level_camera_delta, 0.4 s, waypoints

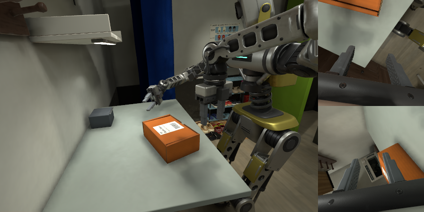R -85 298 787, -44 25 -86, 28 95 14, 44. L 161 242 472, 0 100 0, 89 0 46, 60. Base. Camera 412, -2 36 93, 100 7 0

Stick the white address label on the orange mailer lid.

R500500500 L502499497499500499500
